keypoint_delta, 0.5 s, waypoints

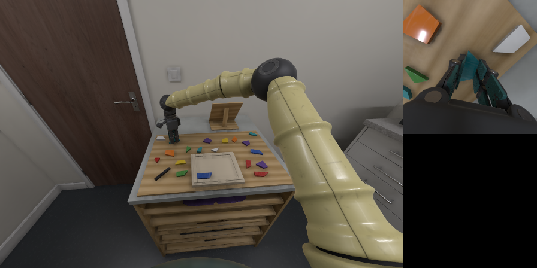R -169 499 655, 0 100 0, -41 0 91, 27. Base. Camera 531, 0 58 82, 100 0 0

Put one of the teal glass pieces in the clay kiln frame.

R501491499495501510503501492
